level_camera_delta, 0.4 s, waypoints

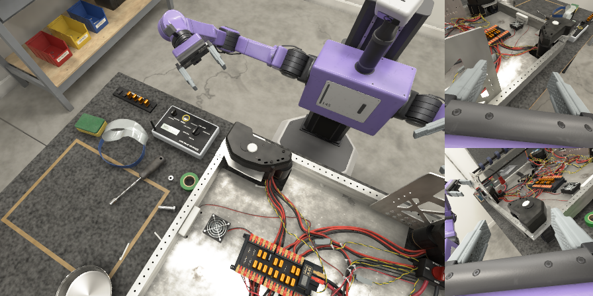R -55 586 555, 54 17 -82, -82 31 -48, 94. L 485 567 290, -89 41 -21, -16 15 98, 94. Camera 845, -2 88 47, 100 2 0

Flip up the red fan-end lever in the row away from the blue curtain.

R500489500 L500489500
